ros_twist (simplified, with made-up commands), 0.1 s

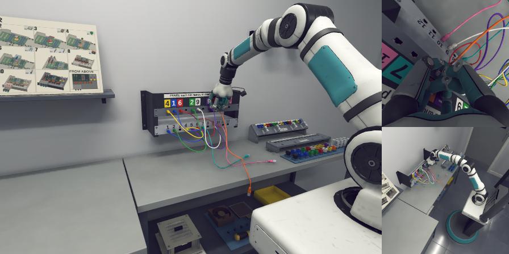R 795 -102 1115, 34 -2 -94, 7 100 0, 7, tips 0 -2 139, -14 5 115, 6 11 139, -6 18 142, 20 7 90. Base. Camera -76 449 1308, 88 -40 -27, -41 -91 2

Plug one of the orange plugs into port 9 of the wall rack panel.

twist: {linear: {x: 0.004, y: 0.014, z: -0.001}, angular: {x: 0.00, y: 0.00, z: -0.09}}
gripper: {position: 0.000}
thumb: {thumb_x: 0.000, thumb_y: 0.000, thumb_z: 0.000}
index: {index_x: 0.000, index_y: 0.000, index_z: 0.000}
middle: {middle_x: 0.000, middle_y: 0.000, middle_z: 0.000}
ring: {ring_x: 0.000, ring_y: 0.000, ring_z: 0.000}
little: {little_x: 0.000, little_y: 0.000, little_z: 0.000}
cmd_vel: {linear: {x: 0.000, y: 0.000}, angular: {z: 0.00}}
